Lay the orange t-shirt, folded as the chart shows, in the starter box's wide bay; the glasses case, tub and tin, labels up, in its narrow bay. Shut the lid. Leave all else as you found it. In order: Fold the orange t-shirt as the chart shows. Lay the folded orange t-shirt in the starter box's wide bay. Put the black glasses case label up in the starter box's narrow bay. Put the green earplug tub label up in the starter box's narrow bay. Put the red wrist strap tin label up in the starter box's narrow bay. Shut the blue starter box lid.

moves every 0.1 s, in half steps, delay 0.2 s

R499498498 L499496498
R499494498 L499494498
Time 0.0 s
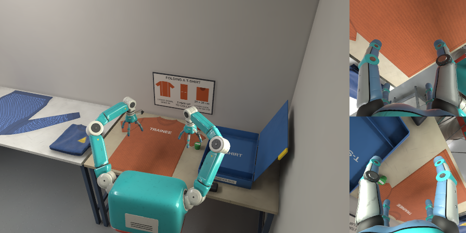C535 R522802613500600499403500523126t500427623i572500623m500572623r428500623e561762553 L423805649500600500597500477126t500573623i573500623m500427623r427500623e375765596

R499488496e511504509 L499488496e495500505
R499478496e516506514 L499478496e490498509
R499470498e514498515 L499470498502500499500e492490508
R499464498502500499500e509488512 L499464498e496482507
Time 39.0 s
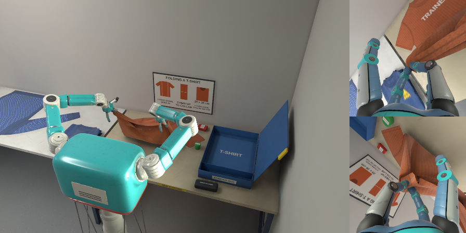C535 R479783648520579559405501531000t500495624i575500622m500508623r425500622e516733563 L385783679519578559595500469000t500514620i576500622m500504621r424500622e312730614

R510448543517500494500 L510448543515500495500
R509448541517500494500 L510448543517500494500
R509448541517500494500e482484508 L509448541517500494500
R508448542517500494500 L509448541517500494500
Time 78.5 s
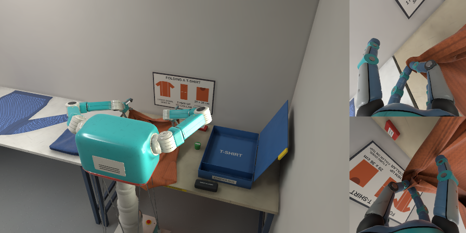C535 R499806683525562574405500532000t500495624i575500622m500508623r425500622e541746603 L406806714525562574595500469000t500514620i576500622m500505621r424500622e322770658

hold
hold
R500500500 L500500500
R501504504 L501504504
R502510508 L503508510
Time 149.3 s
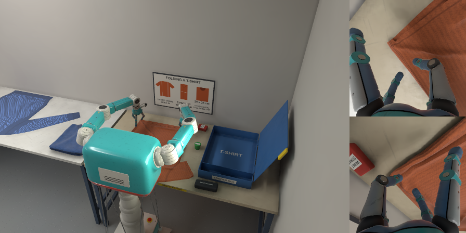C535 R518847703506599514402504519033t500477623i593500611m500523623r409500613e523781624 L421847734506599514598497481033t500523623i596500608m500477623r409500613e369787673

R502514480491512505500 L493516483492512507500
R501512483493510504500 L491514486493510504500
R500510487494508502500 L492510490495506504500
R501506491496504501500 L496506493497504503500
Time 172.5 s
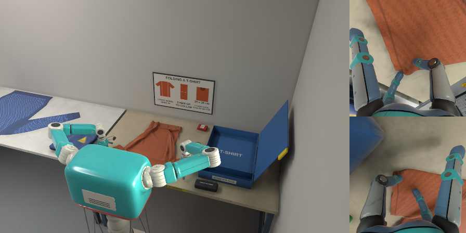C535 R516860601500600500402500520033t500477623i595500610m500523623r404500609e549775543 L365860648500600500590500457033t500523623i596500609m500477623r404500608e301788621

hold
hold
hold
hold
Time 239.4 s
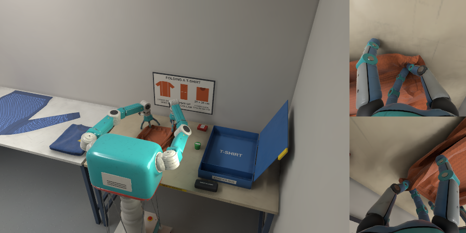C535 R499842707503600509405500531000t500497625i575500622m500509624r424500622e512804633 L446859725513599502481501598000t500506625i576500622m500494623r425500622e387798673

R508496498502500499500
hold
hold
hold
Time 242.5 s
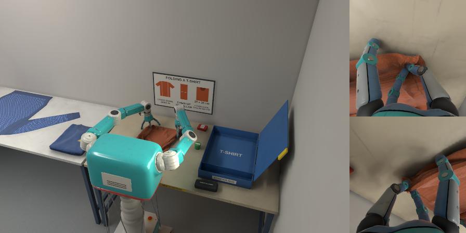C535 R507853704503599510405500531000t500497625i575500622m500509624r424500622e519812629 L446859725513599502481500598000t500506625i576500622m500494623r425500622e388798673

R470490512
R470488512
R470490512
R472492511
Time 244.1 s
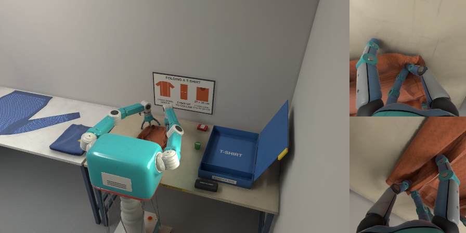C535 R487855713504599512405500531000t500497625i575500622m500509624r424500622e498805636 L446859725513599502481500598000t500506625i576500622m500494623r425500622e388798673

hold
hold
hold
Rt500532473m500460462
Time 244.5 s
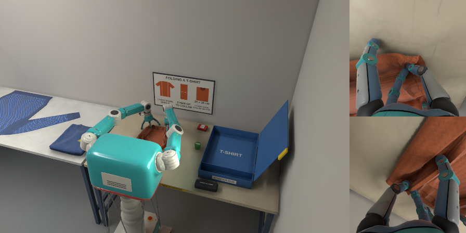C535 R486855713504599512405500531000t500497625i575500622m500509624r424500622e498805636 L446859725513599502481500598000t500506625i576500622m500494623r425500622e388798673

Rt500521482i505500498m500470474r495500497
Rt500499494i511500494m500494492r488500493
Rt500482499i515500491m500513499r481500487
Rt500481499m500518500r486500491
Rt500478501i509500493m500520502r489500492
Rt500490500i506500495m500510501r495500496
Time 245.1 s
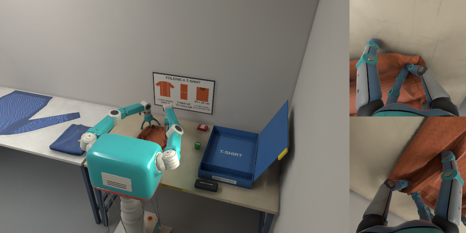C535 R486855713504599512405500531011t500488622i587500616m500512621r411500614e498805636 L446859725513599502481500598000t500506625i576500622m500494623r425500622e388798673

Rt500497500m500503500
Ri502500499m500499500
R499496498
R499494498i501500500
Ri502500499
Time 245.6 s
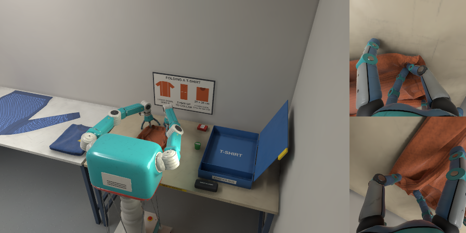C535 R487855713504599512405500532038t500474623i594500610m500525623r404500609e498805636 L446859725513599502481500598000t500506625i576500622m500494623r425500622e388798673

hold
R501494497
R501490497
R501484497
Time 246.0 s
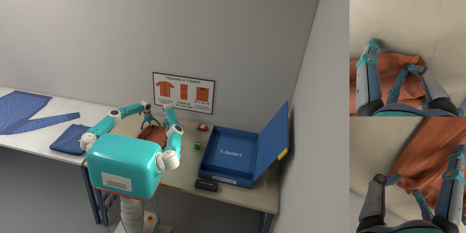C535 R487855713504599512405500531037t500474623i596500609m500525623r404500608e498805636 L446859725513599502481500598000t500506625i576500622m500494623r425500622e388798673

R502478499
R504476499
R504478499500498500500
R504486499500490500500
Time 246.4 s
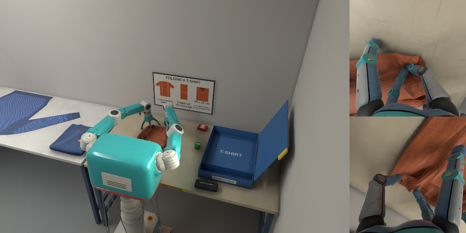C535 R487851713504599512405500532037t500474623i596500609m500525623r404500608e498803636 L446859725513599502481500598000t500506625i576500622m500494623r425500622e388798673

R504492499500480500500
R504496499500470500500
R504496499500466500500
R504498499500464500500
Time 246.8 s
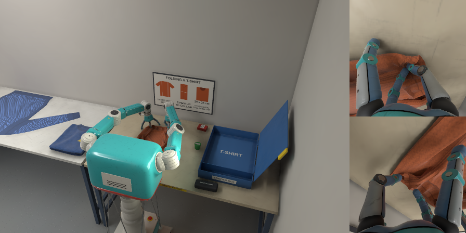C535 R488850714503599512402500521037t500474623i596500609m500525623r404500608e499803636 L446859725513599502481500598000t500506625i576500622m500494623r425500622e388798673

R506498498500464500500
R506498498500464500500
R504498499500464500500
R504498499499464498500
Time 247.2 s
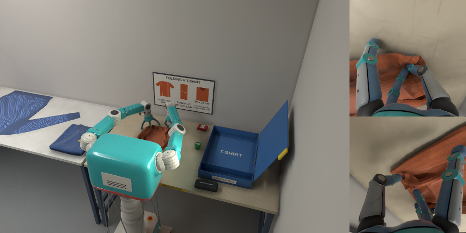C535 R489850714498599513401500490037t500474623i596500609m500525623r404500608e502803635 L446859725513599502481500598000t500506625i576500622m500494623r425500622e388798673

R504496499499464498500
R503498497500464500500
R504498499500466500500
R504498499500466500500
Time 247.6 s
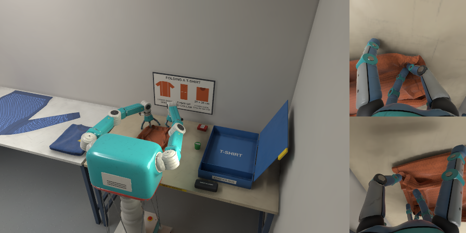C535 R490850714495599512407500463037t500474623i596500609m500525623r404500608e502802635 L446859725513599502481500598000t500506625i576500622m500494623r425500622e388798673

R502498499500466500500
R504500499500470500500
R502498499500474500500
R501498497500482500500
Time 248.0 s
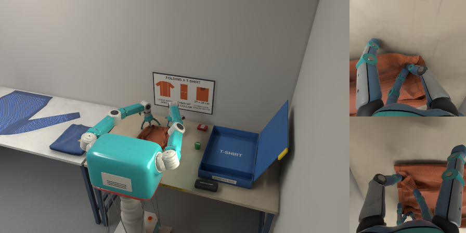C535 R491850714492599510419500441037t500474623i596500609m500525623r404500608e500800636 L446859725513599502481500598000t500506625i576500622m500494623r425500622e388798673

R501496497500490500500
hold
hold
hold
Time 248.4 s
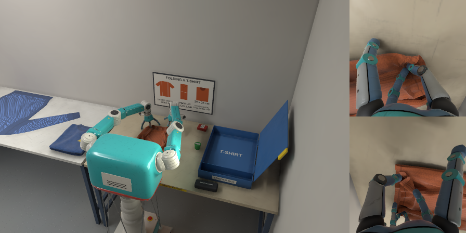C535 R491850714491599509425499434037t500474623i596500609m500525623r404500608e498798636 L446859725513599502481500598000t500506625i576500622m500494623r425500622e388798673

R499498498
hold
hold
R499500498
R499506498
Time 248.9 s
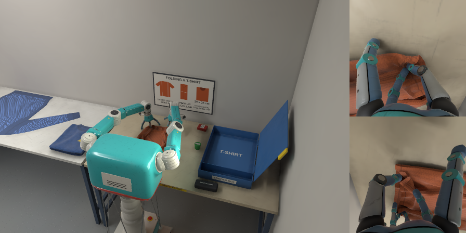C535 R491851714491599509425499434037t500474623i596500609m500525623r404500608e498798636 L446859725513599502481500598000t500506625i576500622m500494623r425500622e388798673

R499510498
R499514496
R499516496
R499516498
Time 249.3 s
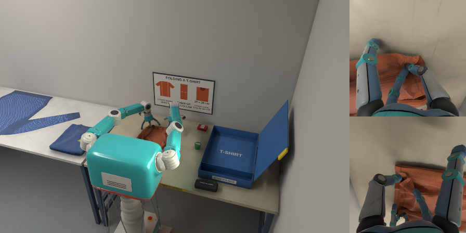C535 R491853714491599510425499434037t500474623i596500609m500525623r404500608e498800636 L446859725513599502481500598000t500506625i576500622m500494623r425500622e388798673

R497516499
R499514498
R501512497
R499508498
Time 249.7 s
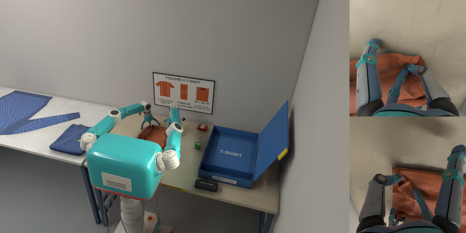C535 R491857714491599509425499434037t500474623i596500609m500525623r404500608e497801636 L446859725513599502481500598000t500506625i576500622m500494623r425500622e388798673

Rt500502499m500496499
R499498498t500507498i498500502m500490497r503500503
Rt500511496i495500504m500484494r505500504
Rt500508497i493500506m500488495r505500504
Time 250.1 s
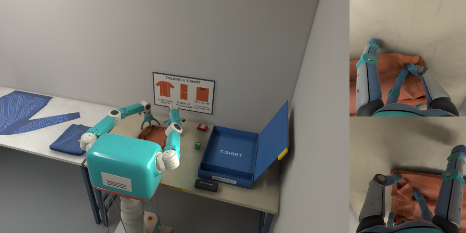C535 R491859714491599509425499434035t500476622i596500609m500524622r404500608e496802636 L446859725513599502481500598000t500506625i576500622m500494623r425500622e388798673

Rt500503500m500495499r505500504
Rt500498502i495500504m500503502r505500504
R499498498i498500501m500505503r505500504
R499500498t500498502i500500499m500505503
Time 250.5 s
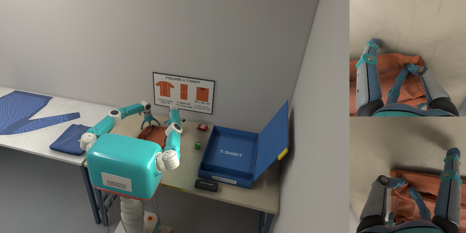C535 R491859714491599509425499434014t500484620i589500614m500512618r409500613e496802636 L446859725513599502481500598000t500506625i576500622m500494623r425500622e388798673

Ri503500498r501500500
Rt500499501i505500496r498500498
Ri506500495r497500497
Ri506500496m500501501r496500497
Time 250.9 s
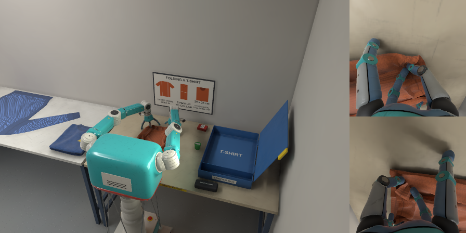C535 R491859714491599509425499434022t500482622i586500617m500517621r414500616e495801636 L446859725513599502481500598000t500506625i576500622m500494623r425500622e388798673

Rr496500497
R499498498i505500496r496500498
Rr497500498
R499498498i501500499
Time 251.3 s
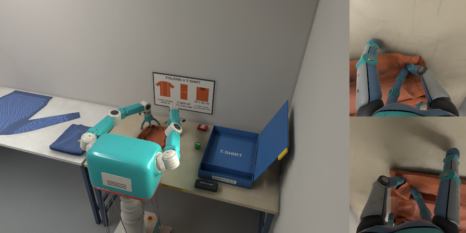C535 R491859714491599509425499434023t500481622i591500613m500518622r410500613e495801636 L446859725513599502481500598000t500506625i576500622m500494623r425500622e388798673

Ri501500499r499500499
hold
Ri501500499
Rr499500499
R499500498
hold
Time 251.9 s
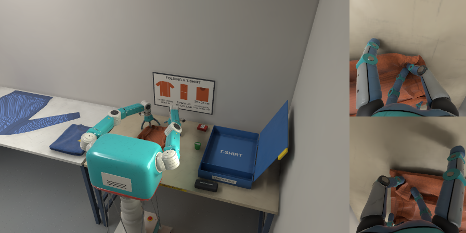C535 R491860714491599510425499434023t500481622i594500610m500518623r406500611e495801636 L446859725513599502481500598000t500506625i576500622m500494623r425500622e388798673

hold
hold
R499500498
hold
R499500498
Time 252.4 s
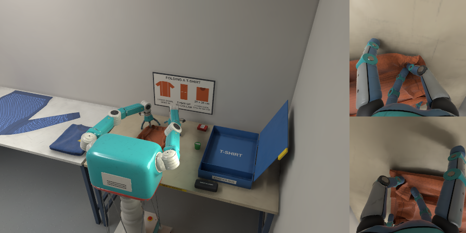C535 R491860714491599510425500434023t500481622i594500610m500518623r406500610e495801636 L446859725513599502481500598000t500506625i576500622m500494623r425500622e388798673

Re508506498
hold
Rm500501500
R499498498500498500500
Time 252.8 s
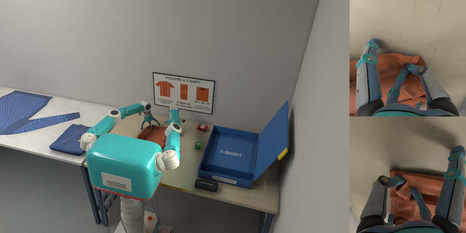C535 R491860714491599510425500434023t500482622i594500610m500518623r406500610e495802636 L446859725513599502481500598000t500506625i576500622m500494623r425500622e388799673

hold
hold
R499500496t500502500m500497499
R498500494t500510496i498500502m500484493r502500502
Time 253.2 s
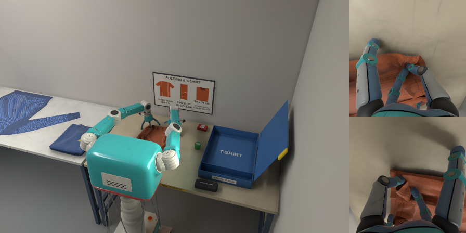C535 R491860714491599510426500433023t500482622i594500610m500518622r406500610e495802636 L446859725513599502481500598000t500506625i576500622m500494623r425500622e388799673

R496498495t500520489i495500504m500472482r504500503
Rt500524483m500467473r505500504
R494496495t500518487i495500504m500476480r505500504
Rt500517488i495500504m500478482r505500504
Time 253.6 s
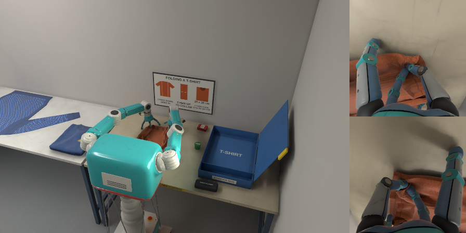C535 R491861713491599510425500433000t500492618i592500612m500504616r408500612e498804636 L446859725513599502481500598000t500506625i576500622m500494623r425500622e388799673

R498498494i494500504r506500504
Rt500519487m500477481r506500504
R496498495t500521485i497500502m500476480r506500504
Ri495500503m500475480r506500503
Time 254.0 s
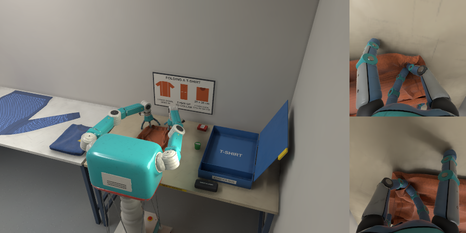C535 R490860713491599510426500433000t500491619i586500617m500503616r415500617e501806635 L446859725513599502481500598000t500506625i576500622m500494623r425500622e388799673

R497498497t500519488i495500503m500479484
R496498495t500521485i496500502m500475479
R496500495t500523483i496500502m500473476r504500502
R497500497t500523482i496500502m500473475
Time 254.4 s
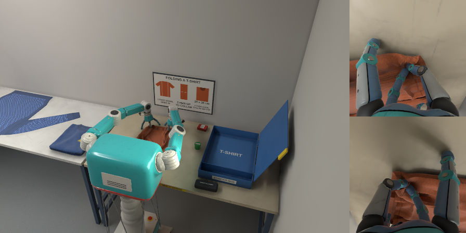C535 R489860712491599509426500433000t500492621i584500618m500503618r421500620e502806635 L446859725513599502481500598000t500506625i576500622m500494623r425500622e388799673

Ri495500503
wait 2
Ri496500502
Ri497500502
R497498499 L500496500
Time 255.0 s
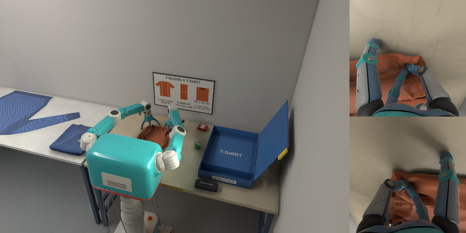C535 R489860712492599509426500433000t500493621i582500619m500502618r424500622e503807635 L446859725513599502481500598000t500506625i576500622m500494623r425500622e388799673

R497496499 L500494500
R499492498i498500501 L499488498
R499484498i499500500 L499484498
R499478498 L499480498
R502474499t500522483i498500501m500475477r501500500 L499480498
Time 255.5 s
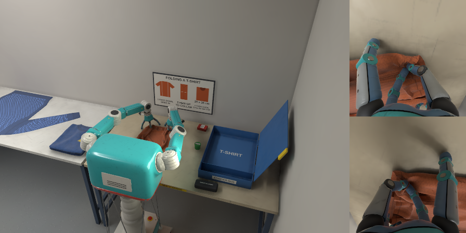C535 R489859712491599509426500433000t500493621i581500620m500502618r424500622e503807635 L446858725513599502481500598000t500506625i576500622m500494623r425500622e388798673

R502474499t500516488i496500502m500481485r502500501 L499480498
R503476497t500510493i495500503m500488492r503500501 L499478498
R503476495t500509494i497500501m500490494r501500500 L499478498
R505476496 L499478498
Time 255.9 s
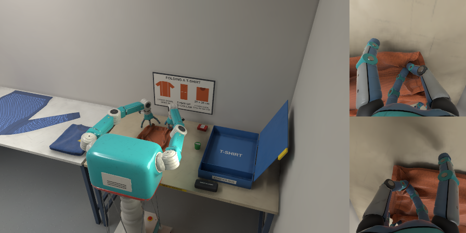C535 R489855712491599510426500433000t500493621i578500621m500502618r426500622e505805635 L446854725513599502481500598000t500506625i576500622m500494623r425500622e388796673

R507476496r499500499 L500478500
R507478496i499500500r498500499 L500480500
R507482496 L502482499
R505486496 L500486500
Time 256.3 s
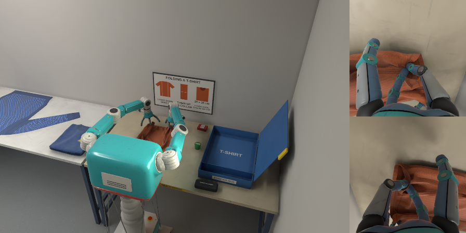C535 R491850711491599510426500433000t500493621i576500622m500502618r426500622e507803635 L446850725513599502481500598000t500506625i576500622m500494623r425500622e388793673

R503490497 L500490500
hold
L499496498
hold
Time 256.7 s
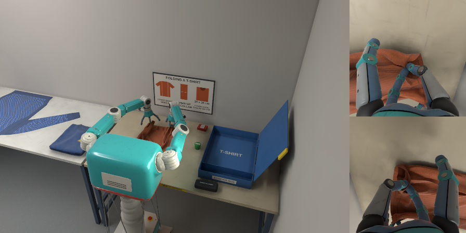C535 R492848711491599510426500433000t500493621i575500622m500502618r425500622e508803634 L446848726513599502481501598000t500506625i576500622m500494623r425500622e389793673

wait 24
R501494497 L497494499
R503492497 L497492499
R505488496 L496488499
R507486496 L496484499
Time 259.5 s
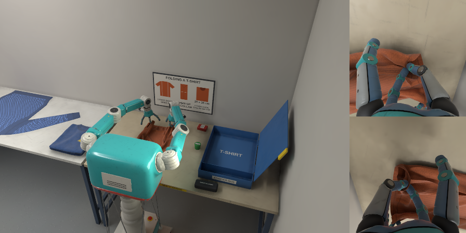C535 R492848711491599510426500433000t500493621i575500622m500502618r425500622e508802634 L446848726513599502481500598000t500506625i576500622m500494623r425500622e388792673

R509482495 L494482500
R511478494 L492480501
R511476494 L490478501
R511476494 L490476501
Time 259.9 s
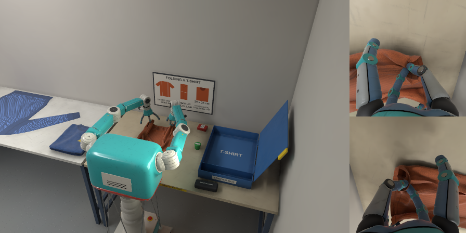C535 R494845710491599510426500433000t500493621i575500622m500502618r425500622e510801634 L445845726513599502481500598000t500506625i576500622m500494623r425500622e387791674

R511478494 L492476501502500499500
R511478494501500497500 L492476501504502501500
R510478493505494496500 L490476501508506499500
R510478493508490493500 L491478499510510499500
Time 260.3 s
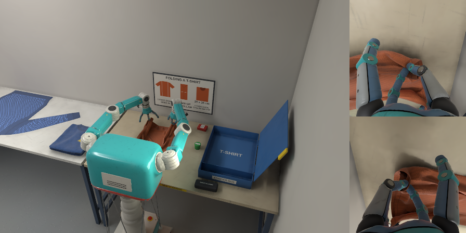C535 R497841710491599510426500433000t500493621i575500622m500502618r425500622e512800633 L443840727513599503481500598000t500506625i576500622m500494623r425500622e384788674

R510478493510488493500 L491478499513512500500
R510476491512488492500 L491478497513512500500
R509476489513488494500 L491478497512510498500
R507478489511488494500 L491478497512510498500
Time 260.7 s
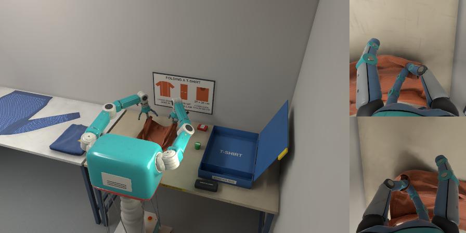C535 R499836708495599516431508428000t500493621i575500622m500502618r425500622e519801631 L442836727513599510489491599000t500506625i576500622m500494623r425500622e377785676

R508478491510490493500 L490478495513512500500
R507478489510490493500 L490478495513512500500
R505480490509490495500 L492480496512510498500
R506484492507492496500 L494484495510508499500
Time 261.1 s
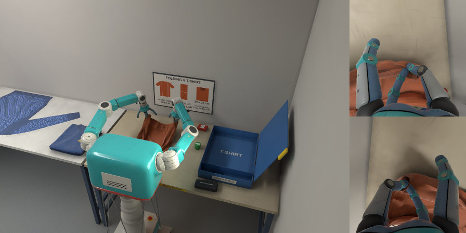C535 R501832707499597524438518424000t500493621i575500622m500502618r425500622e525802628 L440832727515597518497482598000t500506625i576500622m500494623r425500622e370782677

R504488492505494496500 L495488497
R503490495503496497500 L497490497502502499500
L499492496502502499500
L499496498
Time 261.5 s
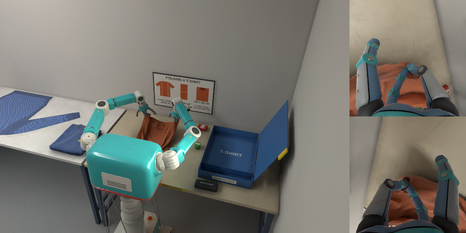C535 R502829705500596529443524421000t500493621i575500622m500502618r425500622e528802627 L439829727517596523501476597000t500506625i576500622m500495623r425500622e367780677

hold
hold
hold
hold
R500496500502500499500 L500496500503502501500
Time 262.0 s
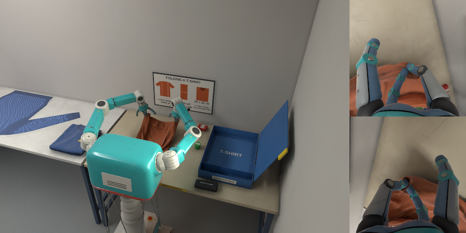C535 R502829705501596529443524421000t500493621i575500622m500502618r425500622e528802627 L439829726517596524502475597000t500506625i576500622m500495623r425500622e367780677

R501496502503498497500 L499498503504502501500
R504498505505496494500 L500498506506502500500
R504498507506496494500 L501498510509504501500
R505498509508496491500 L504498511511506503500
R506500513509494489500 L502498514513506502500
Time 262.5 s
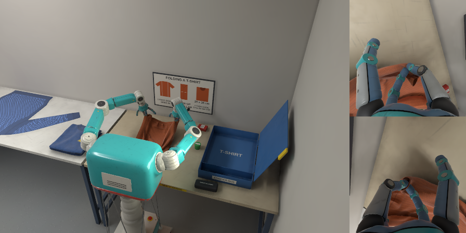C535 R503829707503595532446528421000t500493621i575500622m500502618r425500622e528802627 L439829728517595527504472596000t500506625i576500622m500495623r425500622e367780677

R506498513510494491500 L502498512513506502500
R506498511510494491500 L502498512513506502500
R507498510509494489500 L504500511514506504500
R506498513509494489500 L504500513513506502500
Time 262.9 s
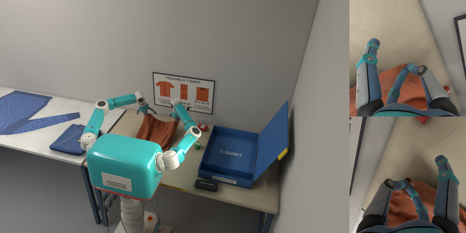C535 R504829710508592538451537421000t500493621i575500622m500502618r425500622e528803626 L439829731517592535509463593000t500506625i576500622m500495623r425500622e367780677

R506498513510494491500 L502498514513506502500
R506500511508494491500t500510494 L500498513513506502500
R505500509508494491500 L502498512511504503500
R505498509508494491500 L501504508509504503500
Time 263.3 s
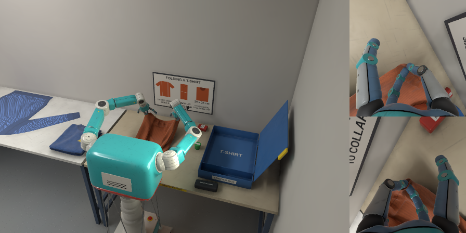C535 R506829713513588545458546422000t500492621i575500622m500502618r425500622e529803626 L440830735516589543514454588000t500506625i576500622m500495623r425500622e367780677

R505500509505496494500 L501504508509504501500m500535465
R501498504503498497500 L499498504
Lm500533467
hold
